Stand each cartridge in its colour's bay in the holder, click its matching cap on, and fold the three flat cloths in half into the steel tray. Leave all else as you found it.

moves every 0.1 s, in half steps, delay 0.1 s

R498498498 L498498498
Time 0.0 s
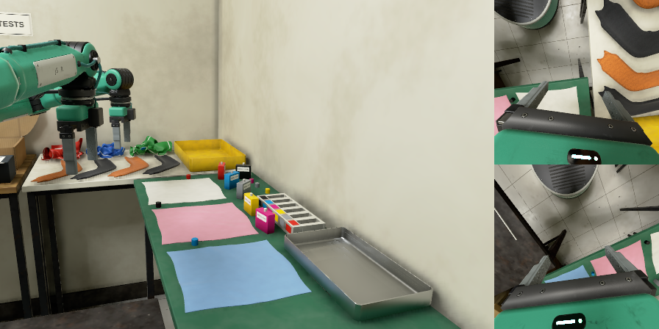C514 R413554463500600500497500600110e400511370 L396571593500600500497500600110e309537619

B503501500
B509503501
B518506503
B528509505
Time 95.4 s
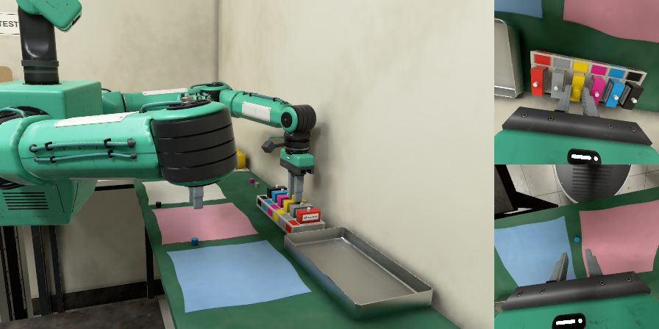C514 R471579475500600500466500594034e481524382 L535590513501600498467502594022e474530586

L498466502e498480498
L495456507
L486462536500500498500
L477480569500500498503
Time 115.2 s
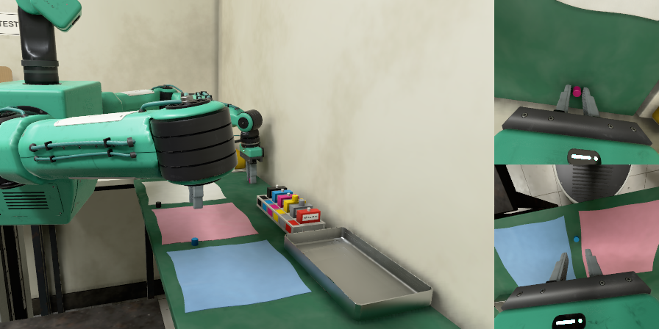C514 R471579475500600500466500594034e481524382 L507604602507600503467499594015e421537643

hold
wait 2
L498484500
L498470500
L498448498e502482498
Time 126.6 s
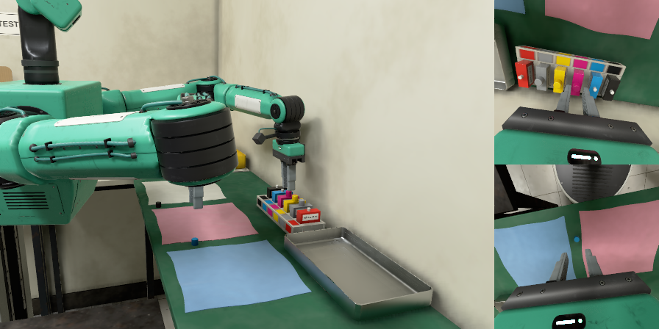C514 R471579474500600500466500594034e481524382 L531582523507600500467503594023e468525598

L444484562
L436494571
L432498573e446498573
L430500572502500502503e443498570
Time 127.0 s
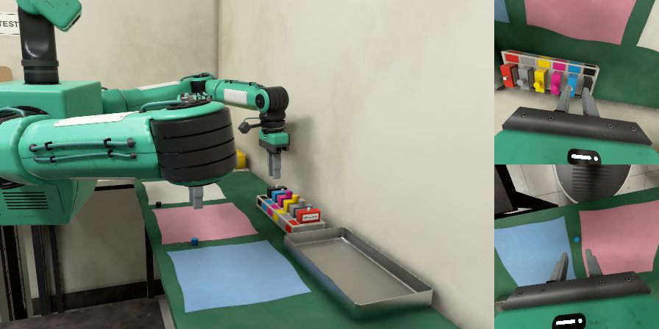C514 R471579475500600500466500594034e481524382 L518579537507600499467503594023e457524614

L430500572e439502568
L432500573
L432500573
L432498573
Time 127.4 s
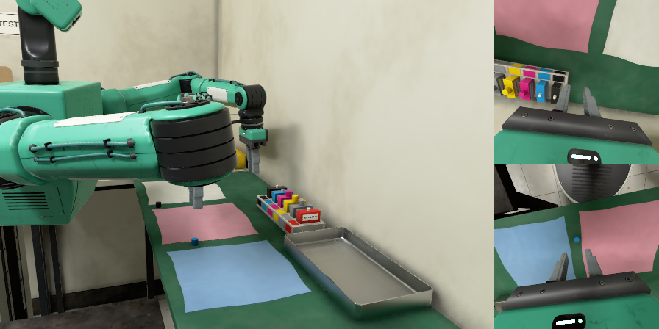C514 R471579475500600500466500594034e481524382 L502580555507600500467502594026e442525629

L432498573
L432500573501500504500
L433500571e415508550
L433498571e412508543
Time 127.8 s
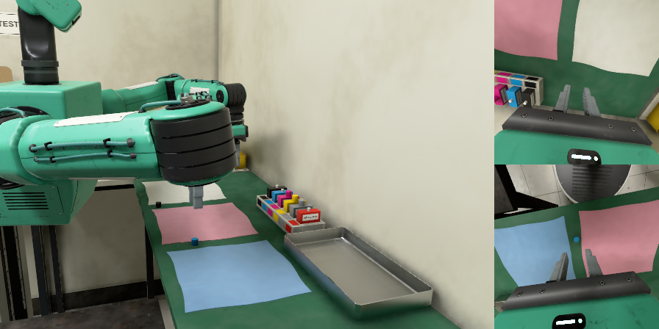C514 R471579475500600500466500594034e481524382 L489580569506600500467502595026e423527641

L431498570e407514540
L431500570500498502503e406516532
L433500571
L435498569502500502500
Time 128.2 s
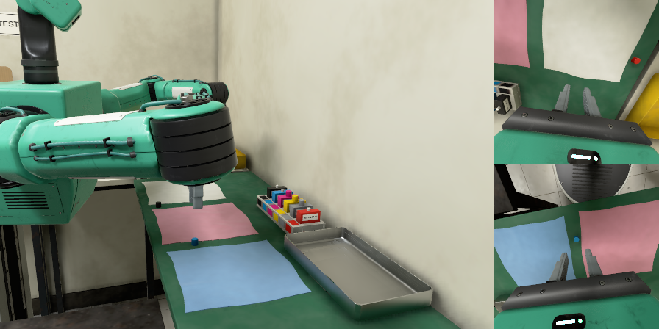C514 R471579475500600500466500594034e481524382 L474580585505600500467502594029e401531649

L433498569
L433498571
L433500571
L437504567
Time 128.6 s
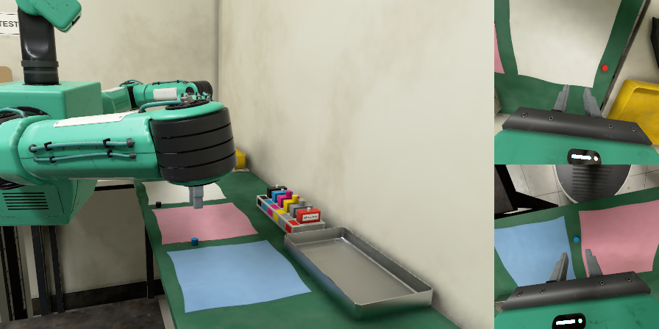C514 R471579475500600500466500594034e481524382 L458580603505600501467501594029e378537652

L449520553502500502500
L462536537
L479546517
L493548505500500500500
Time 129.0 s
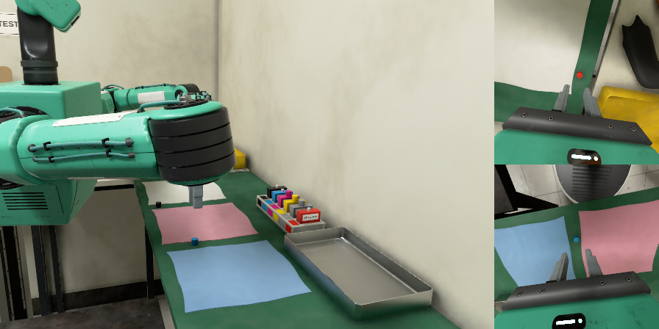C514 R471579475500600500466500594034e481524382 L450586611504600501467500594029e364540651

L498548500
L498544498
L498532498
L500518498
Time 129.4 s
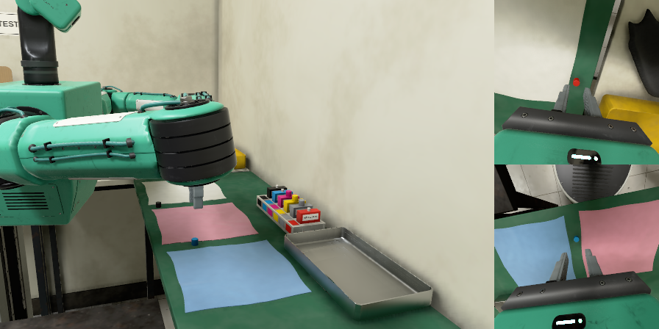C514 R471579475500600500466500594034e481524382 L450597612503600501467500594029e363540651

L500508498
hold
hold
hold
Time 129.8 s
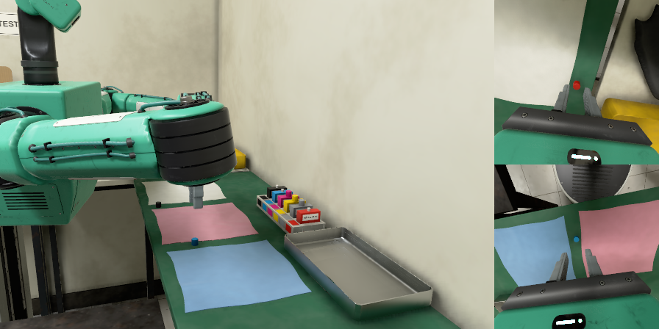C514 R471579475500600500466500594034e481524382 L450598612504600501467500594029e363540651

hold
hold
L499498496
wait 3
L498500498
L496504497
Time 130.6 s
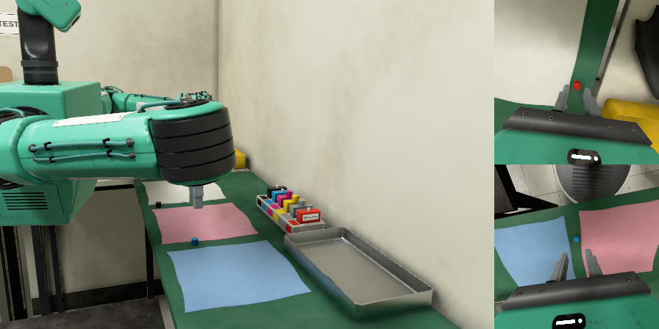C514 R471579475500600500466500594034e481524382 L450598612504600501467500594029e364540651

L496510497
L496516497500500500497
L496516497
L498514500
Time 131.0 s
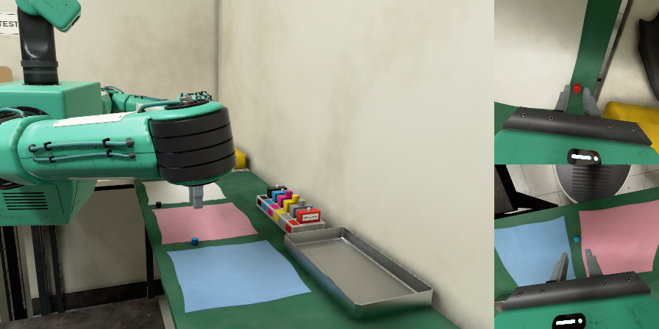C514 R471579475500600500466500594034e481524382 L449602611503600501467500594026e364540651

L498510500
L498504498
L498500498
hold
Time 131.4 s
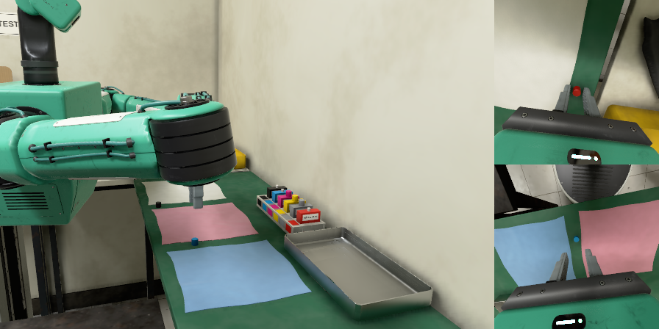C514 R471579475500600500466500594034e481524382 L449604611503600501467500594026e364540651

hold
L498498498500500500497
hold
L498498498500500500497
hold
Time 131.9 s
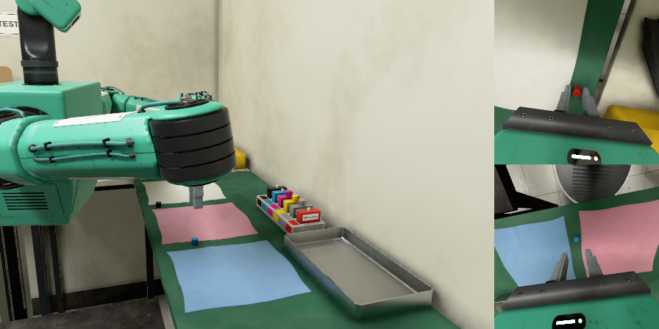C514 R471579475500600500466500594034e481524382 L449604611503600501467500594020e364540651

L498498498500500500497
hold
L498498500500500500497
hold
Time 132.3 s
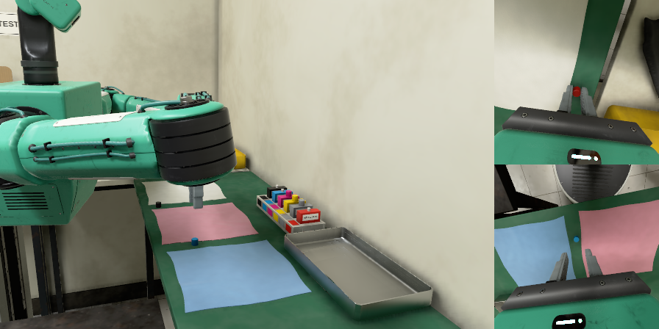C514 R471579475500600500466500594034e481524382 L449604611503600501467500594015e363540651

L500498498500500500497
hold
L498498498
hold
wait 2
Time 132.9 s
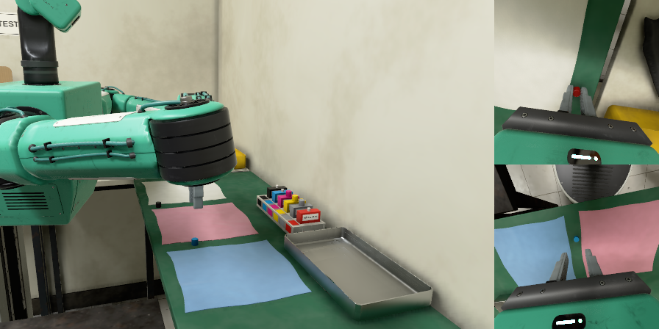C514 R471579475500600500466500594034e481524382 L449604611503600501467500594015e364540651

L498486498502500500493
L498470498502500500493
L498446498500500500493
L498426498
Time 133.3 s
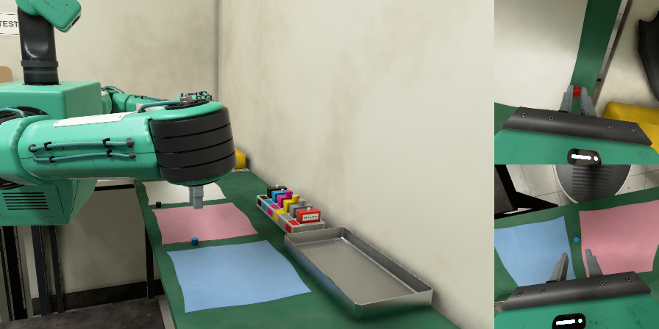C514 R471579475500600500466500594034e481524382 L449598611503600501467500594015e363540651

L503416492
L511418483
L528440462
L546462440
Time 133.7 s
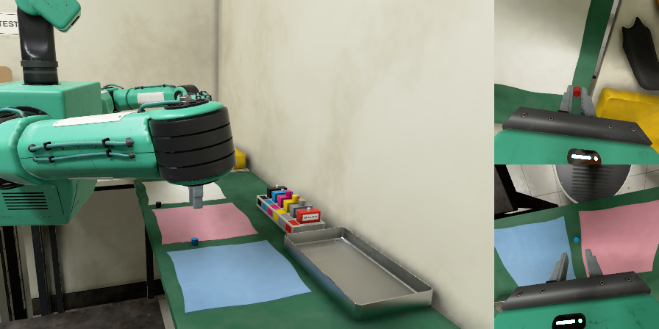C514 R471579475500600500466500594034e481524382 L454581606503600501467500594015e370539651

L556482428e607472502
L558494422e608466494
L557498422
L557498422
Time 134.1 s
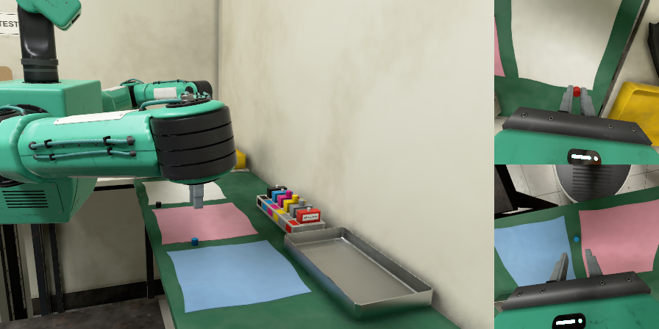C514 R471580475500600500466500594034e482524382 L465579591503600501467500594015e393532651

L558498422
L558498422
L559498420
L558498422e600480457
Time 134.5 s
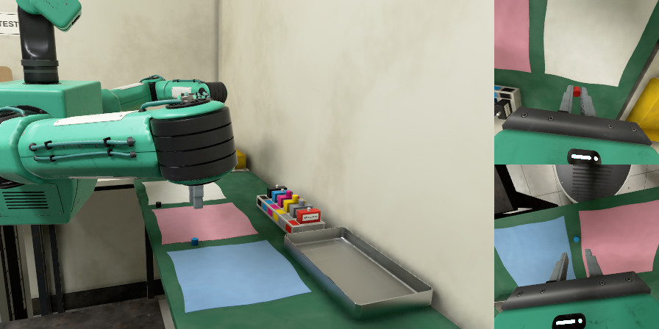C514 R471579475500600500466500594034e482524382 L480580572502600501467500594015e417528644

L558498422
L558498422
L557500422498500498500
L558498422
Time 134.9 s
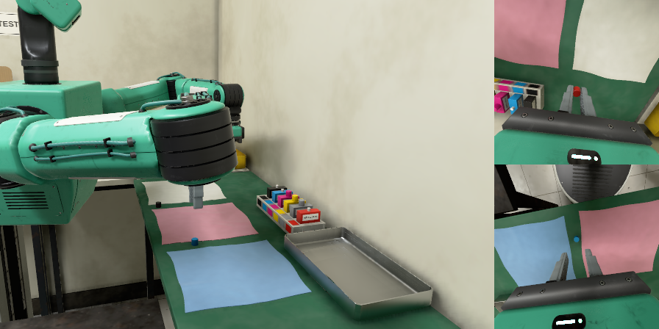C514 R471579475500600500466500594034e482524382 L492580557502600500467501594015e437525633

L558498422e579486433
L558498422
L558498422
L558498422
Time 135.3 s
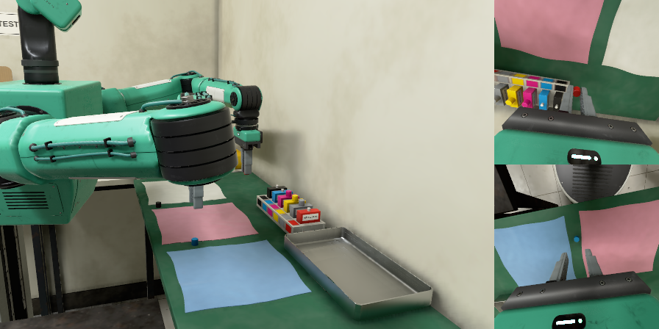C514 R471579475500600500466500594034e482524382 L505580540503600500467501594015e453523618

L558498424
L558498424
L558498422e551498419
L558498422e548498414
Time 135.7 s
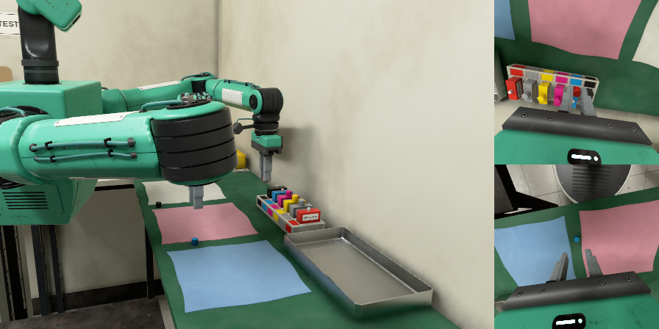C514 R471579475500600500466500594034e482524382 L518580523502600500467501594015e466523601

L558498422498500498500e544502412
L558498424
L560498424
L558498426
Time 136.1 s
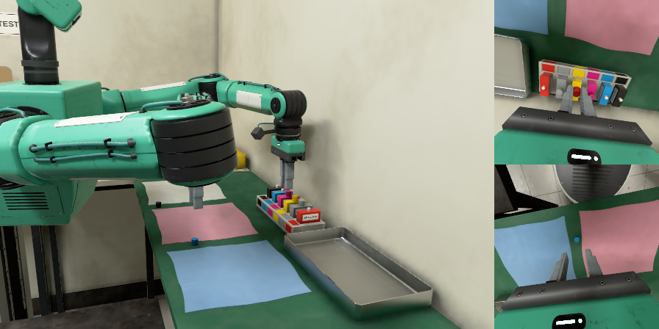C514 R471579475500600500466500594034e481524382 L532580506503600499467502594015e474524581

L553506431
L543514444
L525522469e509514453
L509526493e505514483
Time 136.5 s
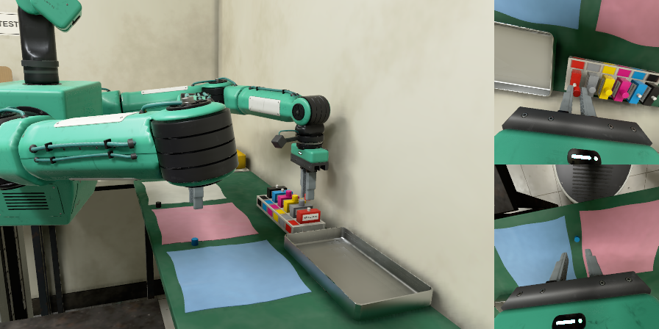C514 R471579474500600500466500594034e481524382 L541584494503600500467501594015e478527565

L501520504e500512500
L497512504
L498504502
L498500502
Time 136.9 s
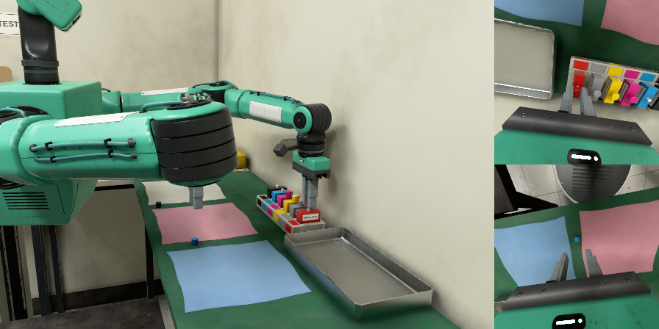C514 R471579474500600500466500594034e481524382 L541587494503600499467502594015e479528565

hold
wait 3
L497500506
hold
hold
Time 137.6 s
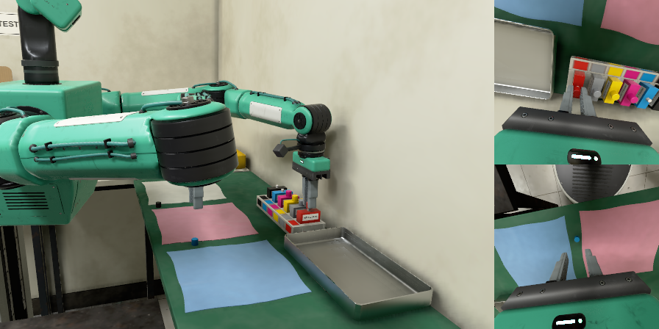C514 R471579474500600500466500594034e481524382 L541587494503600499467502594015e478528566

hold
hold
L498496502
hold
L498494502
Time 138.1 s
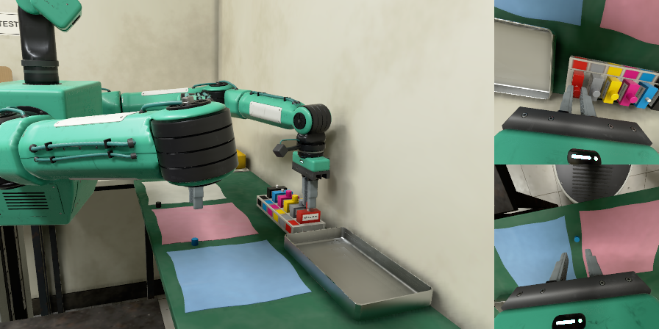C514 R471579474500600500466500594034e481524382 L541587495503600499467502594015e478528566

hold
L496496499
hold
hold
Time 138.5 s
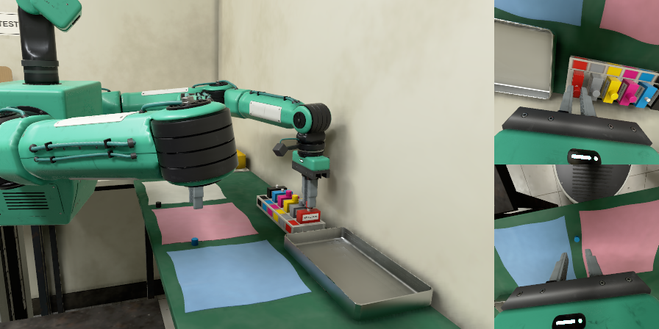C514 R471579474500600500466500594034e481524382 L541587494503600499467502594015e478528566

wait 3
L498502502
L498504502
L498504502
L498502500
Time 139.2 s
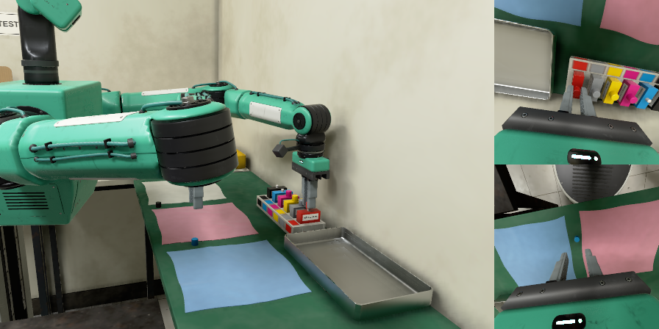C514 R471579474500600500466500594034e481524382 L541588494503600499467502594015e478528566

L498502500
hold
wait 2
L496500501
hold
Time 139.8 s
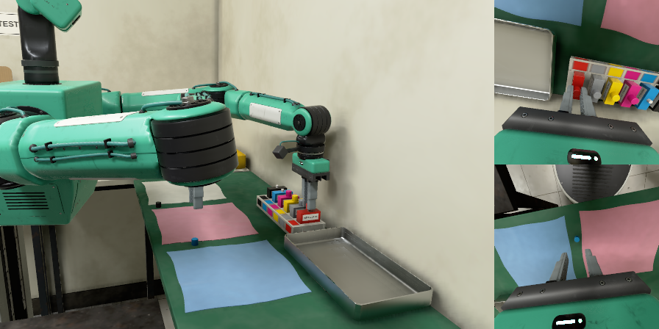C514 R471579474500600500466500594034e481524382 L541588494503600499467502594015e479529566

L498502502
L498502502
L498504502
L498504502
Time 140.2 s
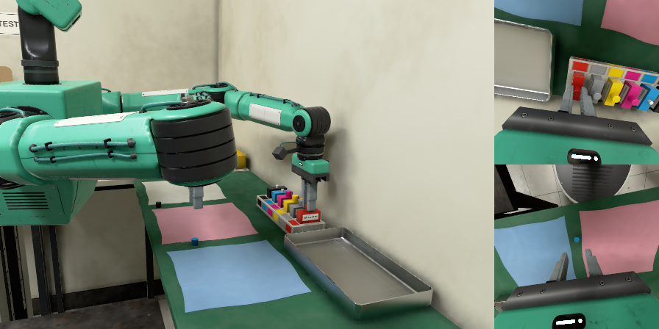C514 R471579474500600500466500594034e481524382 L541589494503600499467502594015e479529566

L498506502
L498508502
L498512502
L498514502
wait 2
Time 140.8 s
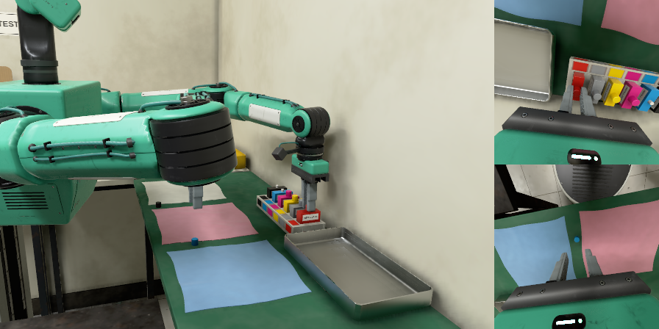C514 R471579474500600500466500594034e481524382 L541589494504600499467502594015e479530566

L498514502
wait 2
L498512502
L498510502
L498506502
L498502502
L498498502
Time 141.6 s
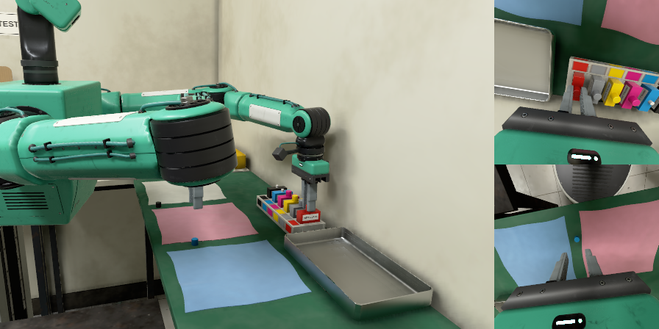C514 R471579474500600500466500594034e481524382 L541589494503600499467502594015e479530566

L498496502
L498494502
L498492502
hold
